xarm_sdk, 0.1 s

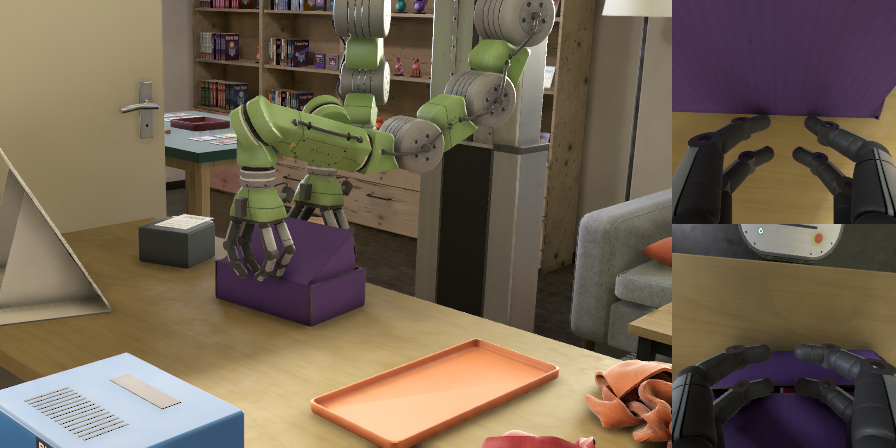R 397 -1 828, 11 1 -99, -13 99 0, 20, tips 19 -18 131, 18 18 131, -18 18 131, -18 -18 131. L 589 64 843, 0 1 -100, -14 99 1, 33, tips 19 28 145, 18 -21 145, -18 -18 143, -18 17 144. Base. Camera 1510 1186 1283, -68 -69 -24, -72 70 2
right.set_servo_cartesian([396.8, -1.0, 827.9, 180.0, 6.3, -172.6])
right.set_gripper_position(133)
right.move_thumb(18.7, -18.1, 130.6)
right.move_index(18.4, 17.7, 130.8)
right.move_middle(-18.4, 18.3, 130.7)
right.move_ring(-18.4, -18.5, 131.1)
left.set_servo_cartesian([588.6, 63.9, 842.6, 179.4, 0.0, -172.0])
left.set_gripper_position(224)
left.move_thumb(18.5, 27.7, 144.9)
left.move_index(18.4, -21.5, 144.7)
left.move_middle(-18.4, -17.9, 143.3)
left.move_ring(-18.4, 17.4, 143.5)
base.move(0.0, 0.0, 0.0)

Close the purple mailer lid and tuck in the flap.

right.set_servo_cartesian([414.7, -0.2, 832.6, 179.7, 10.8, -173.1])
right.set_gripper_position(135)
right.move_thumb(18.7, -18.6, 130.7)
right.move_index(18.4, 17.8, 130.7)
right.move_middle(-18.4, 17.3, 129.7)
right.move_ring(-18.4, -19.6, 131.7)
left.set_servo_cartesian([585.7, 62.6, 835.2, 180.2, -0.1, -172.0])
left.set_gripper_position(188)
left.move_thumb(18.5, 24.7, 145.9)
left.move_index(18.4, -21.5, 145.6)
left.move_middle(-18.4, -21.9, 145.3)
left.move_ring(-18.4, 22.4, 145.5)
base.move(0.0, -0.2, 0.0)
